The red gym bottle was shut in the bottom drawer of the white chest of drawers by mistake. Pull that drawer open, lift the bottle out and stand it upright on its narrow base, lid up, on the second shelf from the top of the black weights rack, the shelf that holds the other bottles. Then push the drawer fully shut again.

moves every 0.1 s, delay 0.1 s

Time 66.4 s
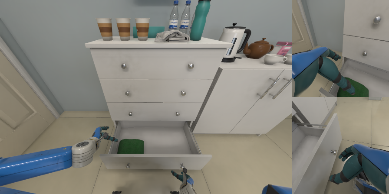C536 R551686301463567565587550498063t515508625i521585625m504586625e576625194 L447632336548575546570500428096t515513623i521398626m504393625e370575259 E500536

hold
hold
hold
hold
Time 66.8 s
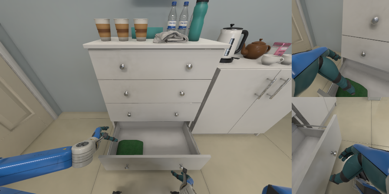C536 R551686301463567565587550498063t515508625i521585625m504586625e576625195 L447632337548574546570500428096t515513623i521398626m504393625e371575260 E500536

R495503508
R490507517500499500500
R486509524
R484511528500499500500e490513529
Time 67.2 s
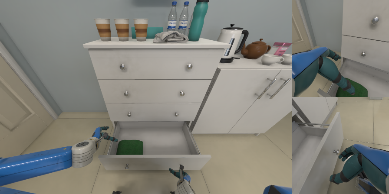C536 R548688306463567565587550499063t515508625i521585625m504586625e574627199 L447632337548574546570500428096t515513623i521398626m504393625e371575260 E500536

R486509527e492511529
R490507525500499500500
R493504521
R496501519
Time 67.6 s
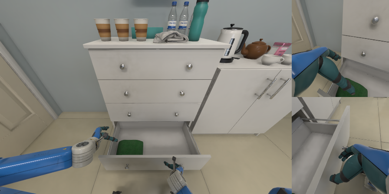C536 R543693318462567564587550500063t515508625i521585625m504586625e570632211 L447632337548574546570500428096t515513623i521398626m504393625e371575260 E500536

R498499522
R498499527
R498499534501499501500i502499501e500505532
R499498542e500504540
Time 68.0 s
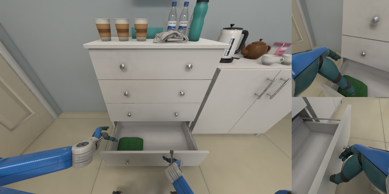C536 R542693327462567564587549499064t515508625i520586625m504586625e568634219 L448632337548574546570500428096t515513623i521398626m504393625e371575260 E500536

R499498549i503498501e497502545
R499498552e495500548
R499498552e494497548
R499497551i503498500e493494548
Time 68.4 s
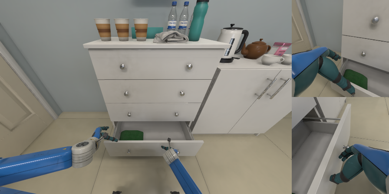C536 R542693347462567564587550499063t515508625i521586626m504586625e567635237 L448632337548574546570500428096t515513623i521398626m504393625e371575260 E500536

R499497551e492491549
R499497552e491488550
R499496552e490483551
R499496551e488479552
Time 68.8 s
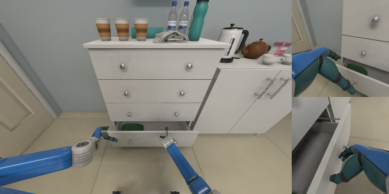C536 R542693368462567564587550499063t515508625i522586625m504586625e563632258 L447632336548574546570500428096t515513623i521398626m504393625e371575260 E500536

R499496548e487476550
R499497544i501497500e485473548
R499497534e486474539
R499496523e488477529
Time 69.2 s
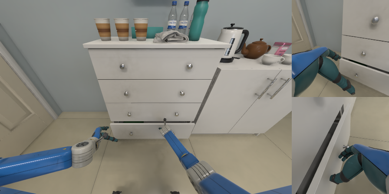C536 R542693388461567564586550500063t515508625i522586625m504586625e558622279 L448632336548574546570500428096t515513623i521398626m504393625e371575260 E500536

R501497511e494487516
hold
Ri499500500
R501499499i499501500
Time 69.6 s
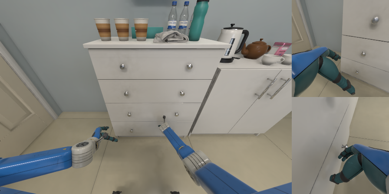C536 R542693392461566564587550500062t515508625i523584625m504586625e555616287 L448632336548574546570500428096t515513623i521398626m504393625e371575260 E500536

Ri499502500
R501499502
R500499504
R500498505
R500498505
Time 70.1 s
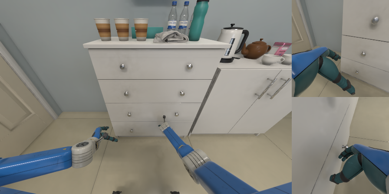C536 R542693393461566564587550500063t515508625i522585625m504586625e554614288 L448632336548574546570500428096t515513623i521398626m504393625e371575260 E500536

R500498505
R500499505
R500498506
R499498507
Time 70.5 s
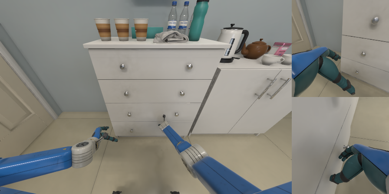C536 R542693395462567564587550500062t515508625i520584625m504586625e552611292 L448632336548574546570500428096t515513623i521398626m504393625e371575260 E500536

R499499499
Ri502503501
Ri503501501
Ri501500500
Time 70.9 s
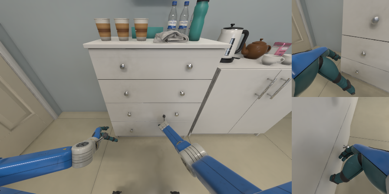C536 R542694395462567564587550499063t515508625i520586625m504586625e552610292 L448632336548574546570500428096t515513623i521398626m504393625e371575260 E500536

hold
Ri502499500
R499498499
R499496490
R499492480
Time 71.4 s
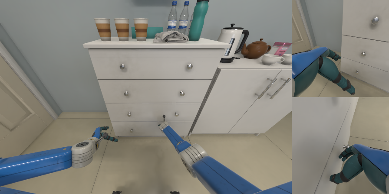C536 R542693395462567564587550500063t515508625i521586626m504586625e552611292 L448632336548574546570500428096t515513623i521398626m504393625e371575260 E500536

R501487469
R501481464i499500500
R501476459
R501474458e519520456
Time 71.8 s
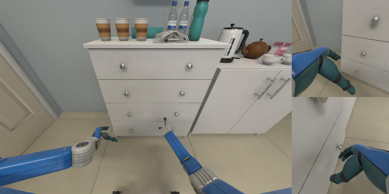C536 R541687381462566564587550500063t515508625i522585626m504586625e559624275 L448632336548574546569500428096t515513623i521398626m504393625e371575260 E500536

R501476461e525512466
R500480468e521507475
R500485476e512505481
R500490483
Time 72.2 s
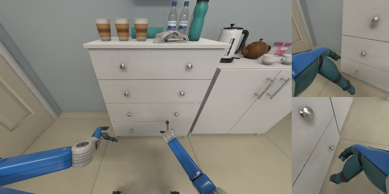C536 R541678366462566564587550500063t515508625i521586626m504586625e568631259 L447632336548574546569500428096t515513623i521398626m504393625e371575260 E500536

R500495491
R501498497
hold
hold
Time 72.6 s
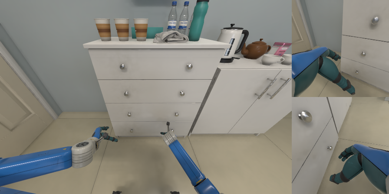C536 R541676363461566564587550500063t515508625i521586626m504586625e569632255 L447632336548574546570500428096t515513623i521398626m504393625e371575260 E500536

hold
hold
hold
hold
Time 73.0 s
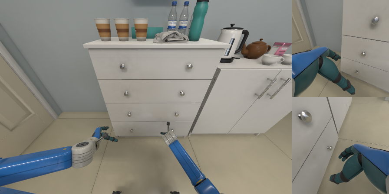C536 R542676363461566564587550500063t515508625i521586626m504586625e569632255 L448632336548574546570500428096t515513623i521398626m504393625e371575260 E500536

hold
hold
hold
hold
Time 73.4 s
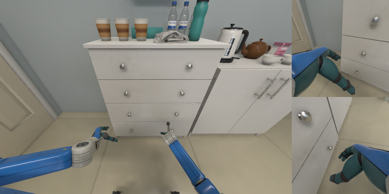C536 R542676363461566564587550500063t515508625i521586626m504586625e569632255 L448632336548574546570500428096t515513623i521398626m504393625e371575260 E500536

done
